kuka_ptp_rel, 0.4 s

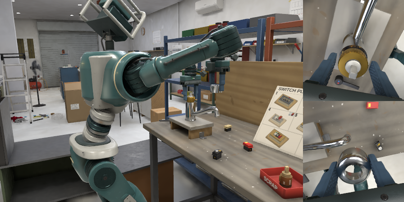R joints 121 46 -106 101 -68 93 -121, 445 -212 1080, 0 -1 -100, -10 -99 1, 54. L joints 94 15 -87 82 94 -95 -22, 485 21 998, 0 0 -100, -100 0 0, 60. Torso joints 379. Base. Camera -336 -986 1232, 49 85 -19, 87 -50 -3

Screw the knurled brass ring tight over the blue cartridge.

R: PTP_REL {A1 -0.01, A2 0.03, A3 -0.01, A4 0.08, A5 -0.03, A6 -0.04, A7 0.03}
R: GRIP(44.2)
L: PTP_REL {A1 0.95, A2 0.08, A3 -1.49, A4 0.20, A5 0.89, A6 1.11, A7 48.22}
